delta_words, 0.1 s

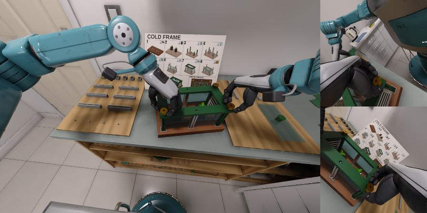R 250 273 249, 1 100 0, -15 0 99, 32, tips 15 23 124, 24 70 126, 6 71 125. L 11 274 228, -1 100 0, -92 0 39, 32, tips 16 -24 124, 24 -70 126, 6 -70 125. Base. Head 6 49. Camera 1255, 0 75 66, 100 0 0

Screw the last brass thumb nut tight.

R right 0 ccw 24 open 1t500499500i500501500m500501500 L up 1 near 1 ccw 24 open 1t500500500i500501500m500500500 B500500500 E500499
